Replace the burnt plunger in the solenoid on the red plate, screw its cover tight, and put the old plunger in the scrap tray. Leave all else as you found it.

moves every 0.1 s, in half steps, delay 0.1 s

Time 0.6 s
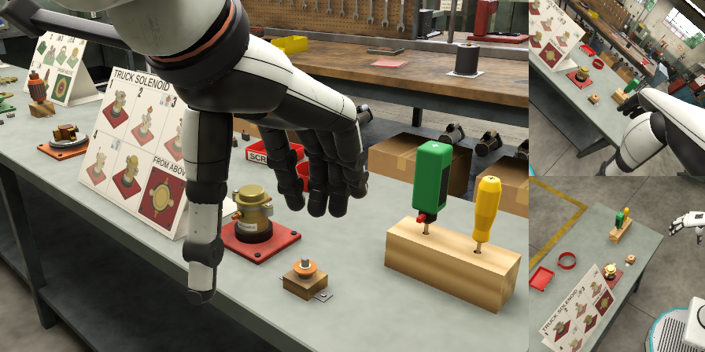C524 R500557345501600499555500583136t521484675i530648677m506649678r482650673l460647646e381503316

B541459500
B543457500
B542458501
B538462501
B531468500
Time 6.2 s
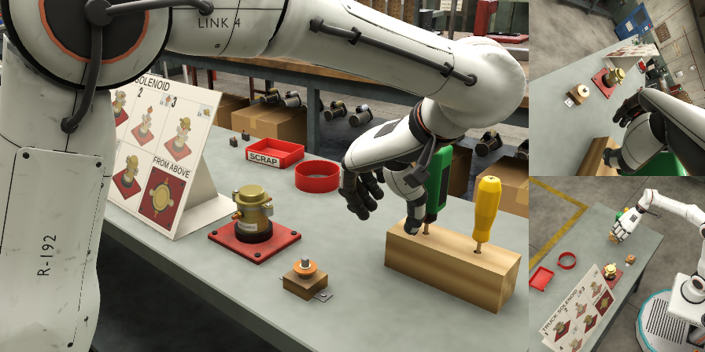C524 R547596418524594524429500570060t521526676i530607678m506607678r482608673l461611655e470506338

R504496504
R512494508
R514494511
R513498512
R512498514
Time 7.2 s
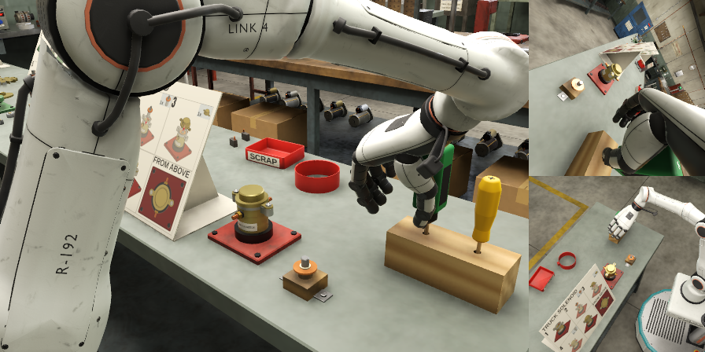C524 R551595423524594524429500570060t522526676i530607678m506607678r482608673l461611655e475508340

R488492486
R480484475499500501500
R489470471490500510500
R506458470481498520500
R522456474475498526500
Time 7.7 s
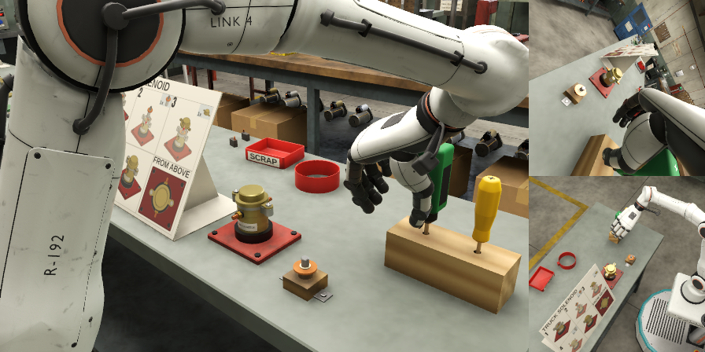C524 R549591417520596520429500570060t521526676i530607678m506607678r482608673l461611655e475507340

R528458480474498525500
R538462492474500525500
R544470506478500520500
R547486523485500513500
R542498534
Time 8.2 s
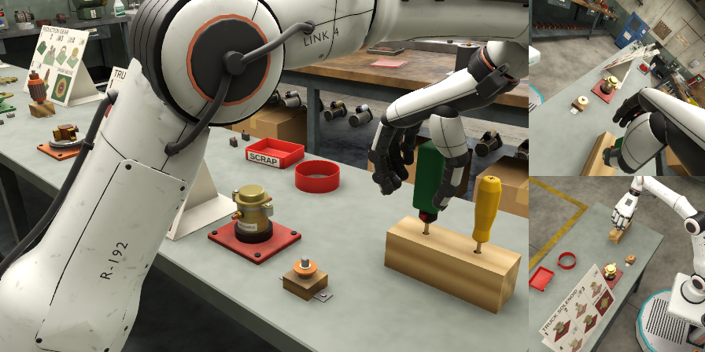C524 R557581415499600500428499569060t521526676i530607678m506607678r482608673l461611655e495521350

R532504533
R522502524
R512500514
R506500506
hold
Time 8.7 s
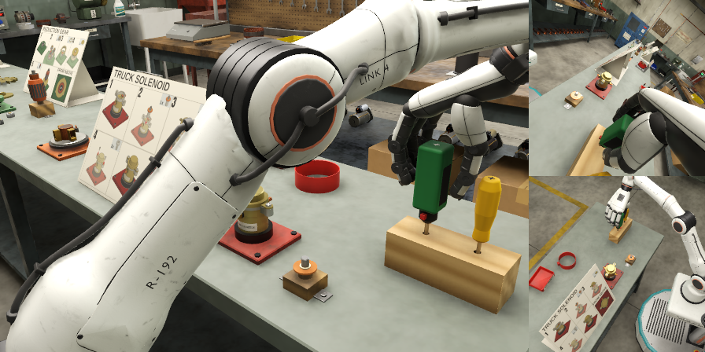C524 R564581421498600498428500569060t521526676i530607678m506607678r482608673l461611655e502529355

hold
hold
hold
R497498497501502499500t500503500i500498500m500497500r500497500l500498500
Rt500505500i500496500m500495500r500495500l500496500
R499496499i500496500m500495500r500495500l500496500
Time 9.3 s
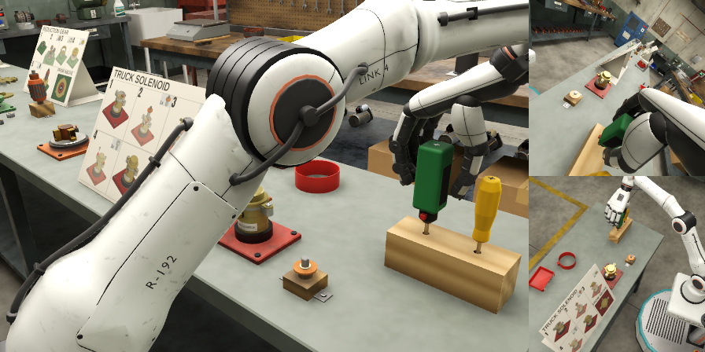C524 R564582421499600499429500570056t521528676i530606678m506605678r482605673l461609655e501528355

Rt500504500i500496500m500495500r500495500l500495500
R497498500t500503500i500496500m500495500r500495500l500495500
Rt500503500i500496500m500495500r500495500l500495500
Rt500504500i500496500m500495500r500495500l500495500
Rt500504500i500496500m500495500r500495500l500495500
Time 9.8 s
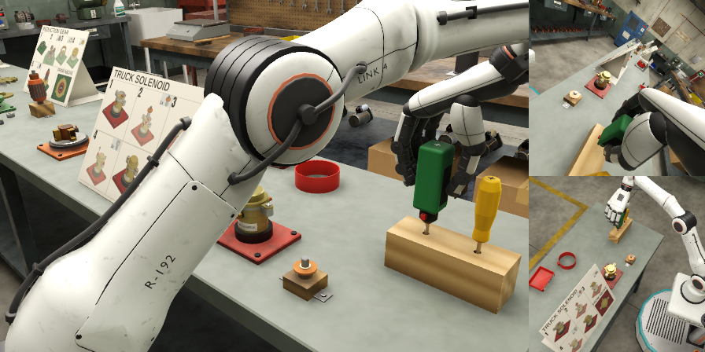C524 R564581421499600499429500570044t522533677i530599678m506597678r482597673l461601655e501528355

Rt500504500i500496500m500499500r500495500l500495500
Rt500504500i500496500m500501500r500495500l500495500
Rt500499500i500496500r500495500l500495500
Rt500510498i500495499m500495499r500498500l500497500
Rt502523494i500489497m500492498
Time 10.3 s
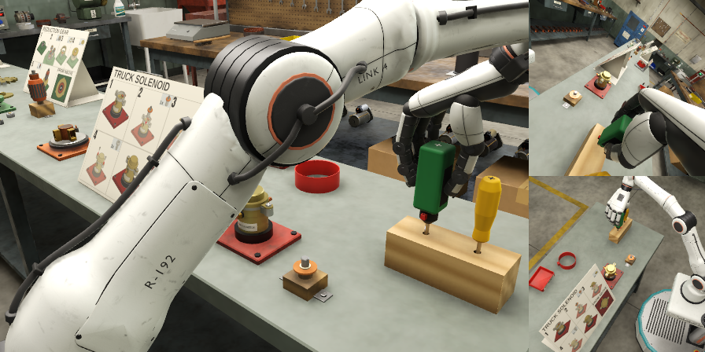C524 R564581421499600499429500570039t522535677i530596678m506596678r482590673l461594655e501528355

Rt503533490i499485496m500490497
Ri499485496
Rt503531490i499483495m500489496r500499500l500499500
Rt502530491i500482495
hold
hold
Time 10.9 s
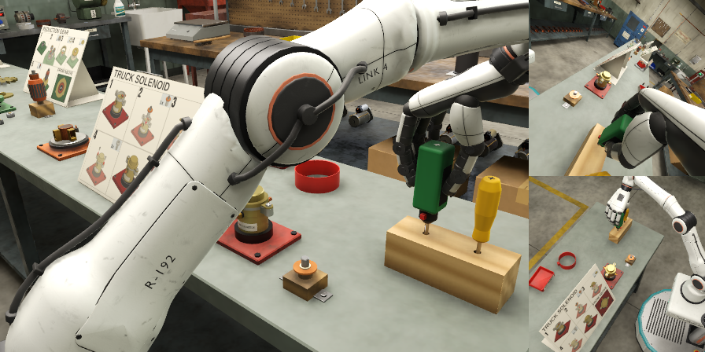C524 R564581421499600499428500570036t522539676i530596678m505596678r482590673l461593655e501528355

R499480499
R499458499
R497434497
R494420500
R483414503
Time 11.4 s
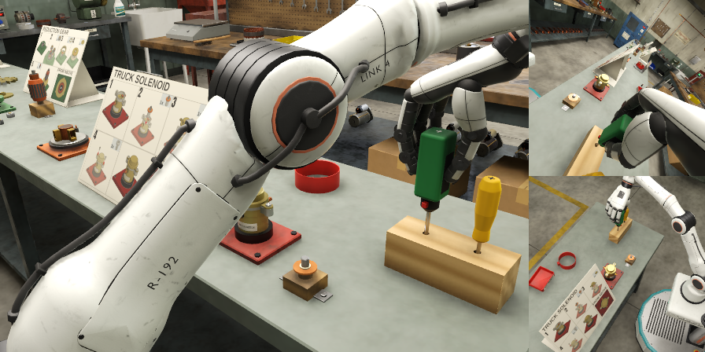C524 R564574421499600499428500570036t522538676i530596678m505596678r482590673l461593655e502529355

R469422509
R445444517500502500500
R426468523500504500500
R409478526500506500500
R400482529500510500500
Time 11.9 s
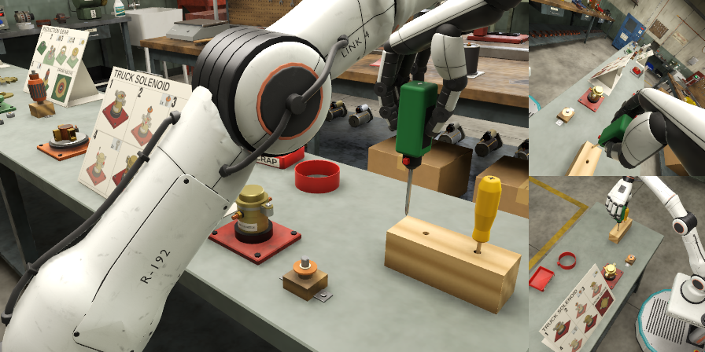C524 R551557425499600499430500571036t522539676i530596678m505596678r482590673l461593655e492520354

R396484531501510501500
R392486532503510500500
R395486532503510500500
R395486532503510500500
R396486531503508500500
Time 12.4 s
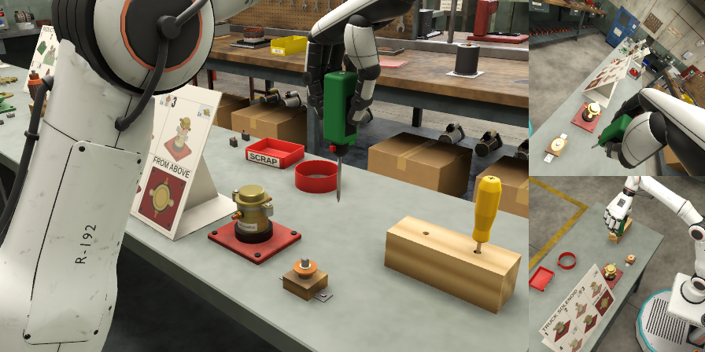C524 R523554434500600499437500578036t522539676i530596678m505596678r482590673l461593655e469507346

R396486531504508501500
R410492528504508501500
R431500520503506500500
R456510511501504501500
R479518505
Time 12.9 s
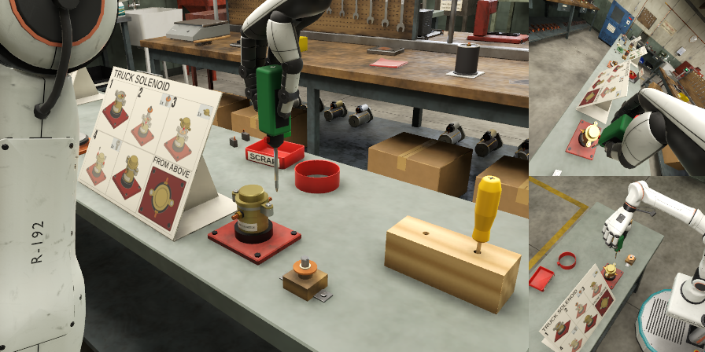C524 R500554442500600500442500582036t522539676i530596678m505596678r482590673l461593655e457503339

R493520502
R499510499
R500500497
hold
hold
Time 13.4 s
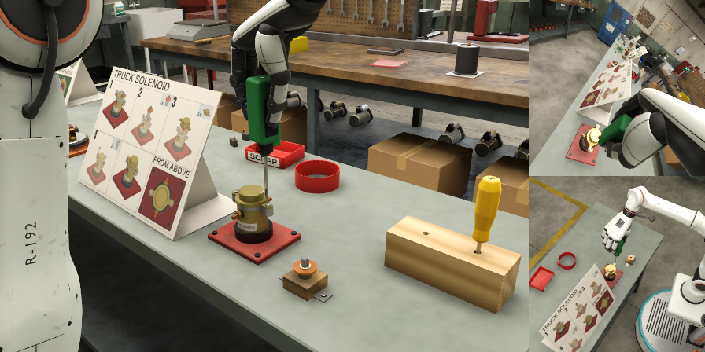C524 R499558442499600500443499582036t522539676i530596678m505596678r482590673l461593655e457503339

hold
R501500499
R504502498
R504504498
R501506499
R500506497
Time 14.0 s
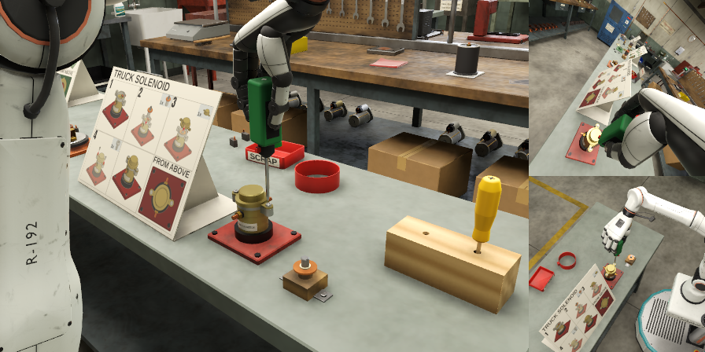C524 R499559442499600500443499582036t522539676i530596678m505596678r482590673l461593655e457503339

R500506497
hold
hold
hold
R497504497
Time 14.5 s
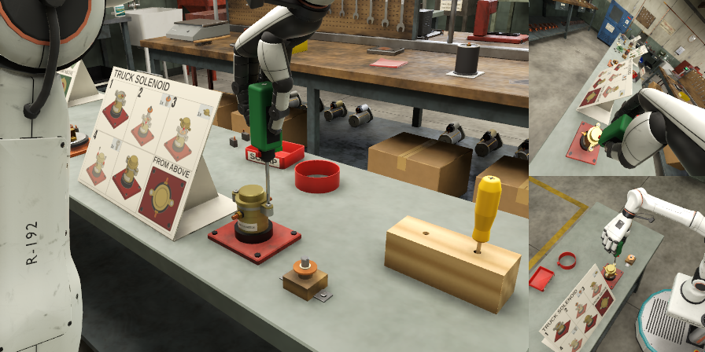C524 R499560442499600500443499582036t522539676i530596678m505596678r482590673l461593655e457503339

R497512497
R500512497
R501512499500502500500
R501512499
hold
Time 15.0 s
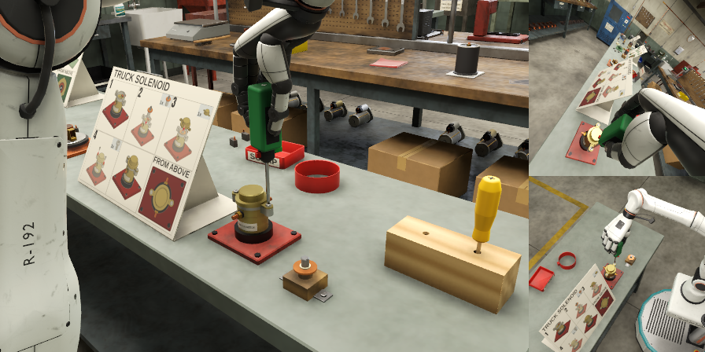C524 R499561442500600501444499583036t522539676i530596678m505596678r482590673l461593655e457503339

hold
hold
hold
hold
hold
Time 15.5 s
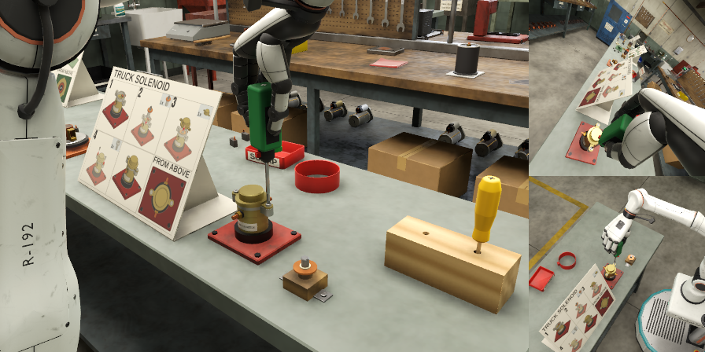C524 R499561442500600501444499583036t522539676i530596678m505596678r482590673l461593655e457503338

hold
hold
R501512499
R501512499
hold
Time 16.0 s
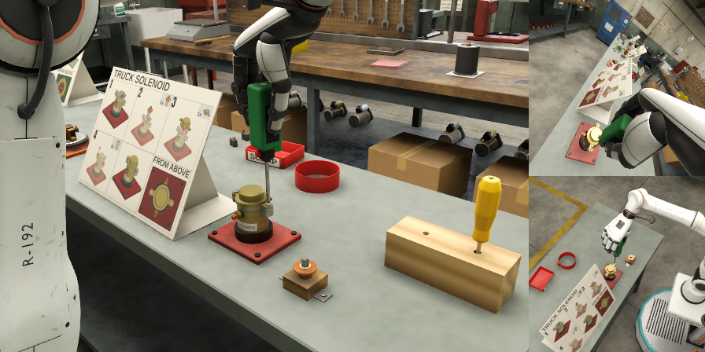C524 R499560442500600501444499583036t522539676i530596678m505596678r482590673l461593655e457503338

R501512499
hold
R501512499
hold
hold
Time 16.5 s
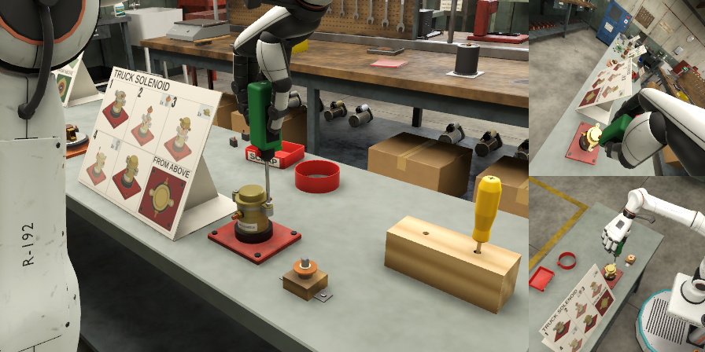C524 R499560442500600501444499583036t522539676i530596678m505596678r482590673l461593655e457503338

R501512499
hold
hold
R500512497
hold
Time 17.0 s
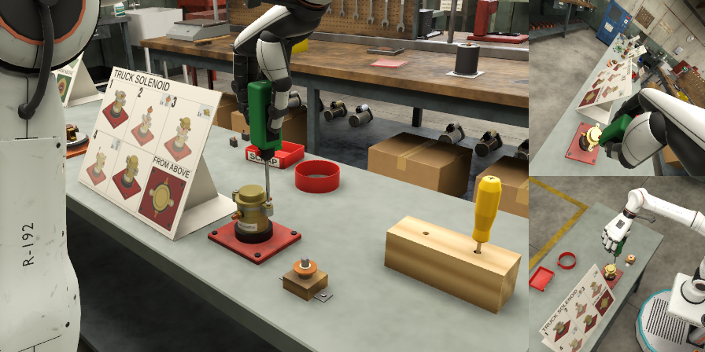C524 R499560442500600501444499583036t522539676i530596678m505596678r482590673l461593655e457503338

hold
hold
R501512499t501529491i499481494m501488496
hold
hold
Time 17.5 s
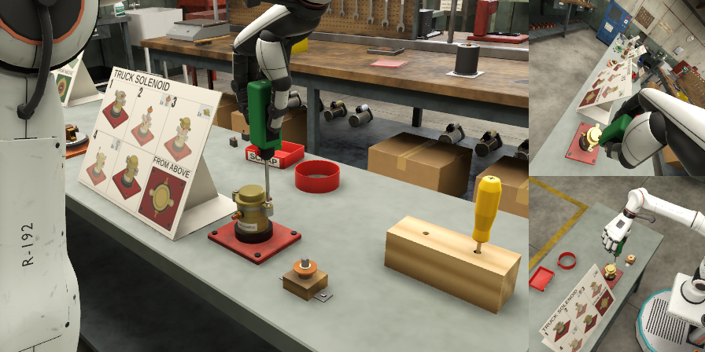C524 R499560442500600501444499583036t521538676i530595678m506596678r482590673l461593655e456503338

R500514500
hold
R501514499
hold
hold
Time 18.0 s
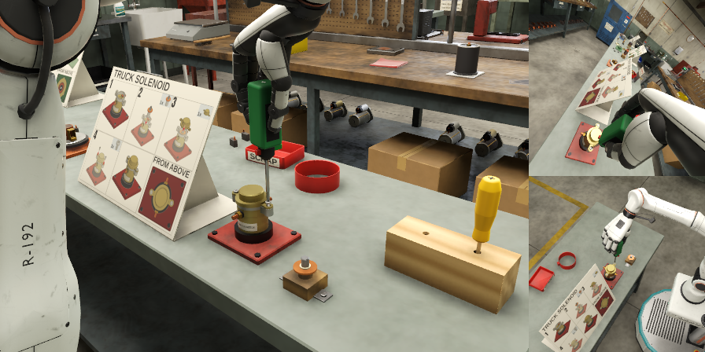C524 R499560442500600501444499583036t521538676i530595678m506596678r482590673l461593655e457503338

hold
hold
hold
hold
hold
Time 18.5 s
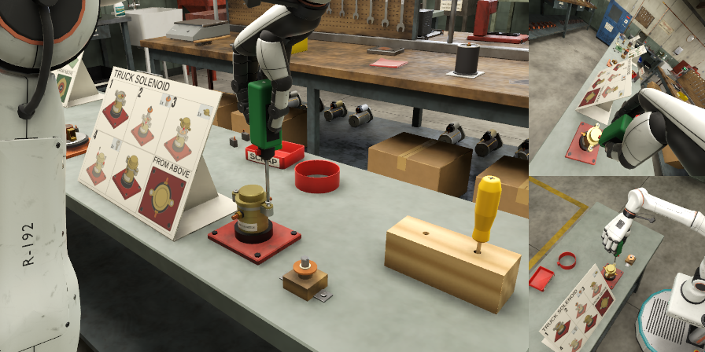C524 R499560442500600501444499583036t521538676i530595678m506596678r482590673l461593655e457503338

hold
hold
hold
hold
hold
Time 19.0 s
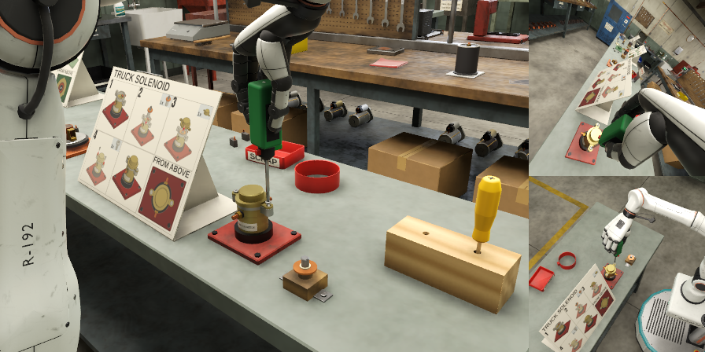C524 R499560442500600501444499583036t521538676i530595678m506596678r482590673l461593655e457503338

hold
hold
hold
hold
hold
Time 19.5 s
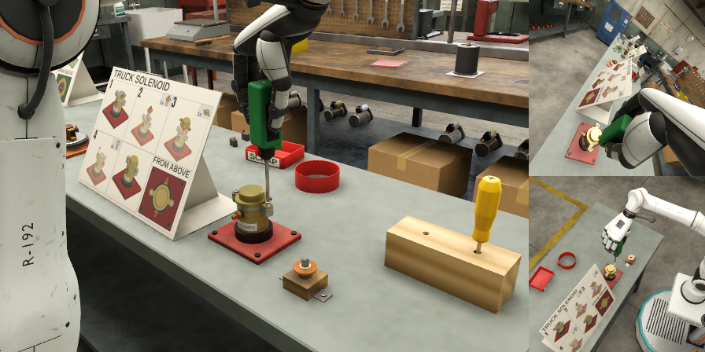C524 R499560442500600501444499583036t521538676i530595678m506596678r482590673l461593655e457503338

hold
hold
Rt503529492i499482495
hold
hold
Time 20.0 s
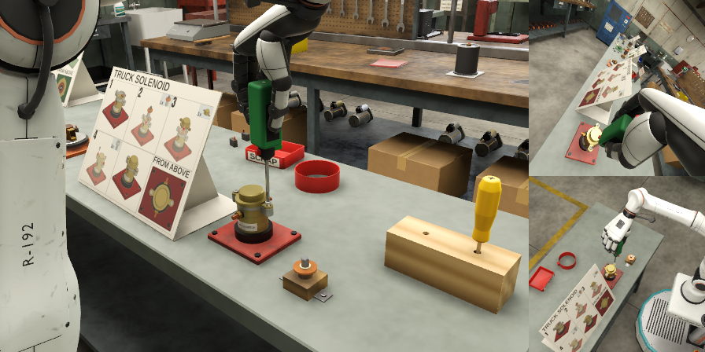C524 R499560442500600501444499583036t522538676i529595678m506595678r482590673l461593655e457503338

hold
hold
hold
hold
hold
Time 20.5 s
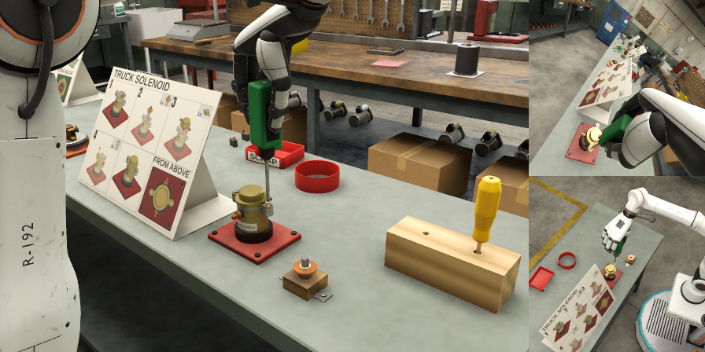C524 R499560442500600501444499583036t522538676i529595678m506595678r482590673l461593655e457503338

hold
hold
hold
hold
hold
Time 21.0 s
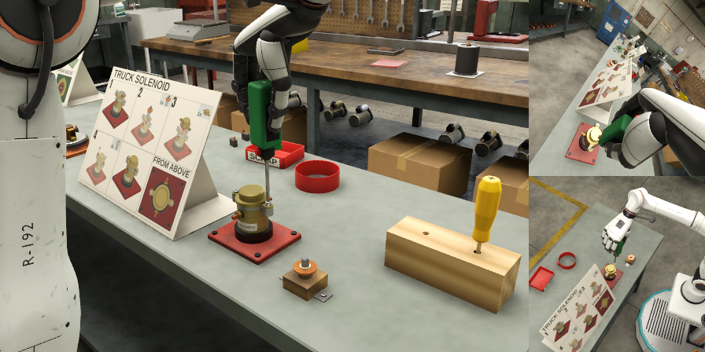C524 R499560442500600501444499583036t522538676i529595678m506595678r482590673l461593655e457503338

hold
hold
hold
hold
hold
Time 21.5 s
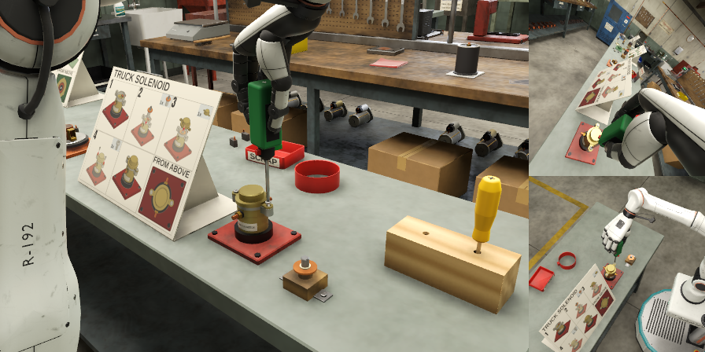C524 R499560442500600501444499583036t522538676i529595678m506595678r482590673l461593655e457503338

hold
hold
hold
hold
hold
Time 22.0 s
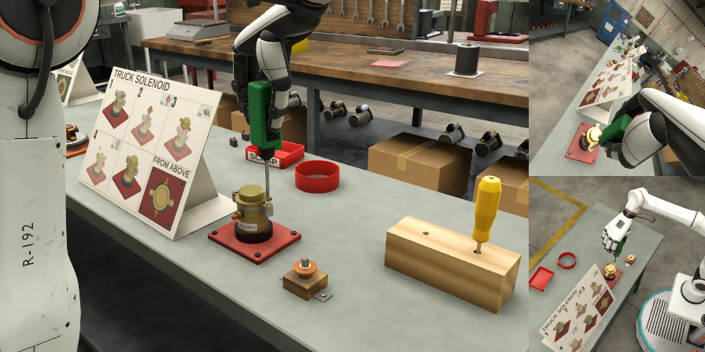C524 R499560442500600501444499583036t522538676i529595678m506595678r482590673l461593655e457503338

hold
hold
hold
hold
hold
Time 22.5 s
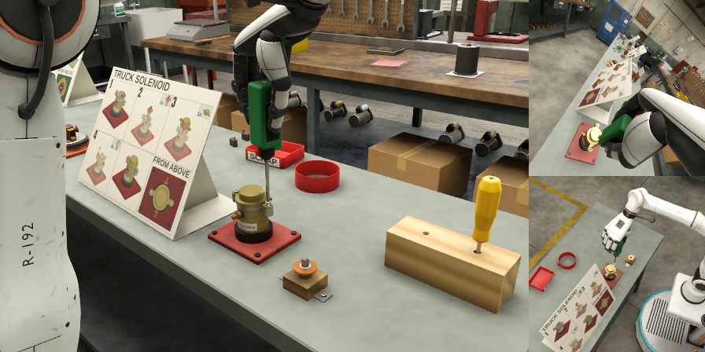C524 R499560442500600501444499583036t522538676i529595678m506595678r482590673l461593655e457503338

R501504499
R501492499
R499480499
R496466502
R482460513
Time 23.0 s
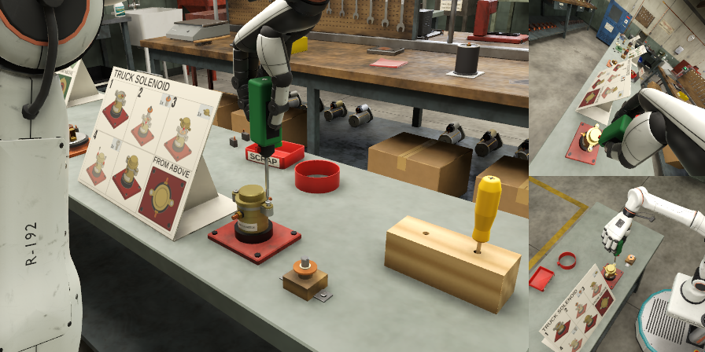C524 R499557442500600501444499583036t522538676i529595678m506595678r482590673l461593655e457503339

R465466531
R446478551
R438492559
R446506548
R464514532
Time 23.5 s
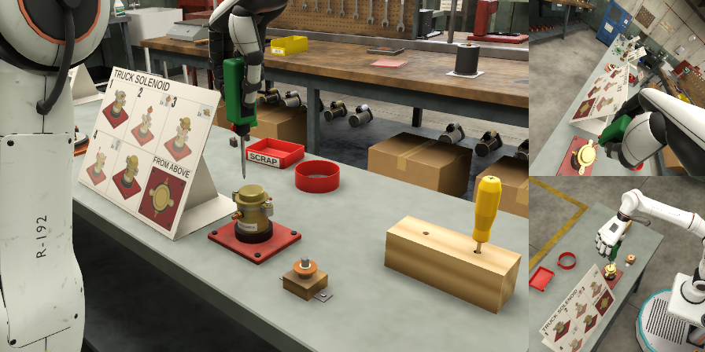C524 R486553455500600500444500583036t522538676i529595678m506595678r482590673l461593655e457504344

R482520516
R494522503
R500514497
R501504496
Rt501530491
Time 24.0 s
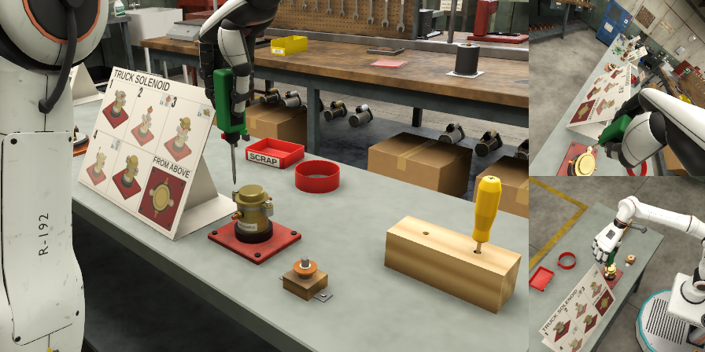C524 R484557457500600501444499583036t522538676i529595678m506595678r482590673l461593655e456504344

hold
hold
hold
R501500496
R503504497
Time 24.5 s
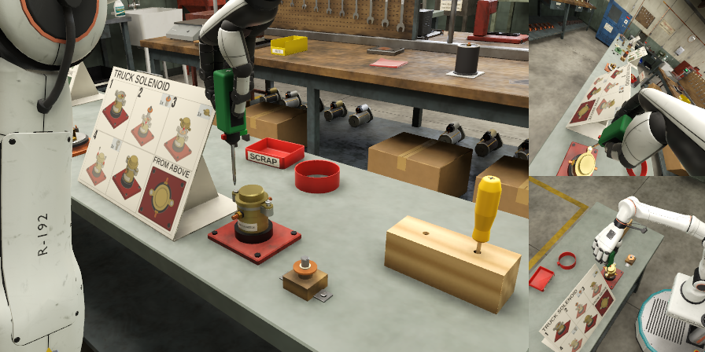C524 R484558457500600501444499583036t521538676i529595678m506595678r482590673l461593655e456504343

R503506497
R501506496
R500506497
R500504497
R500502497
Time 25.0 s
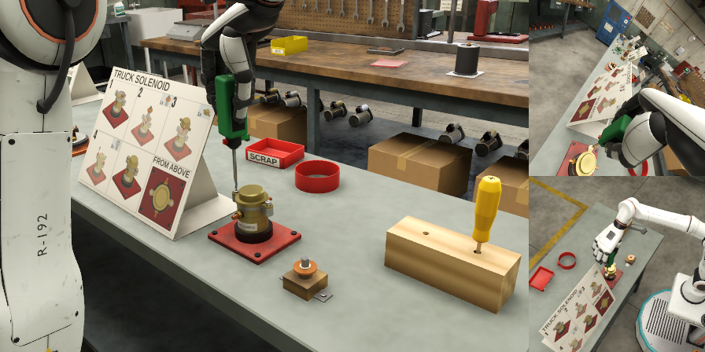C524 R484560457499600501444499583036t521538676i529595678m506595678r482590673l461593655e456504343

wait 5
R501496496
hold
hold
hold
R500506497
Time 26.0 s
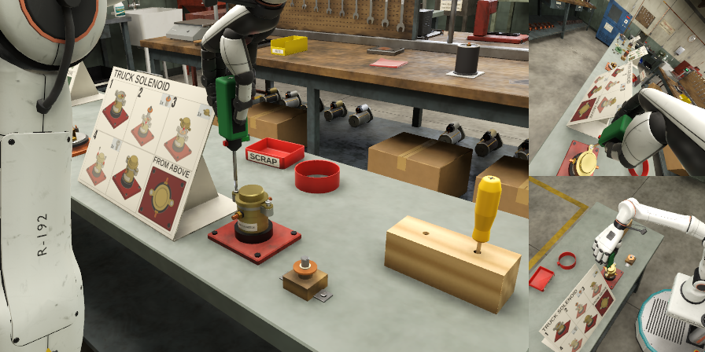C524 R485560457499600501444499583036t521538676i529595678m506595678r482590673l461593655e456504343

R500512497
R500512497
hold
hold
hold
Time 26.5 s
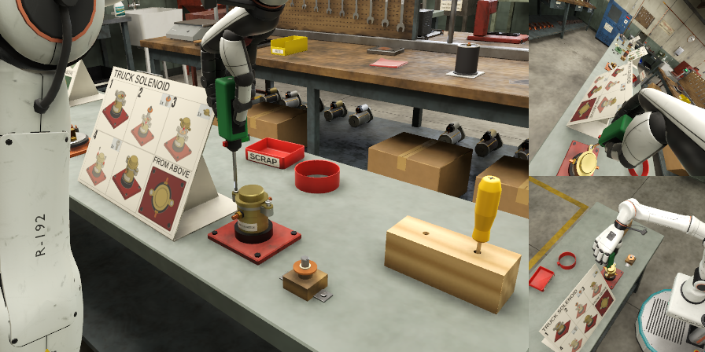C524 R484561457500600501444499583036t521538676i529595678m506595678r482590673l461593655e456503343

hold
hold
hold
hold
R501512499
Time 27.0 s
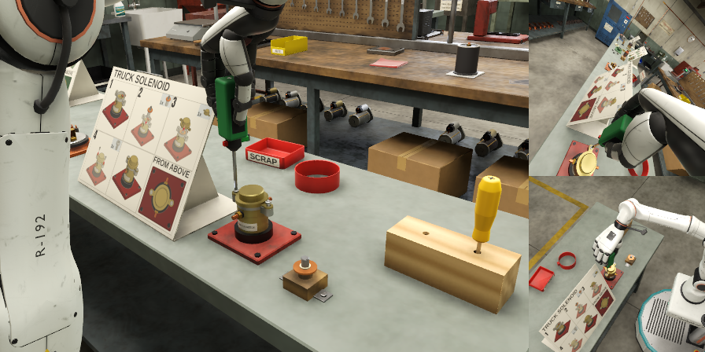C524 R484561457500600502444498583036t521538676i529595678m506595678r482590673l461593655e456503343

hold
hold
hold
R501512499
hold
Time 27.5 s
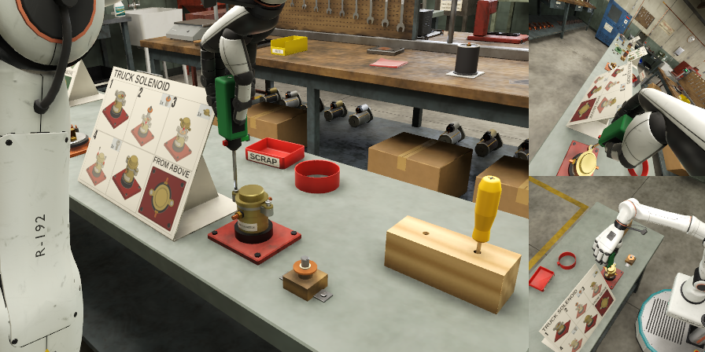C524 R484560457500600502444498583036t521538676i529595678m506595678r482590673l461593655e456503343

hold
hold
hold
hold
R501514499
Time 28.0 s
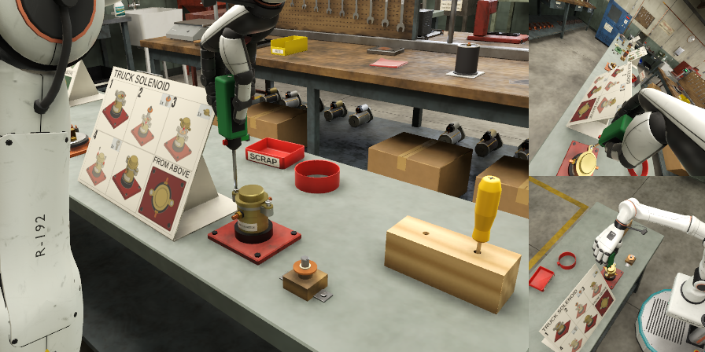C524 R484560457500600502444498583036t521538676i529595678m506595678r482590673l461593655e456504343

R501514499
R501514499
hold
R501514499
hold
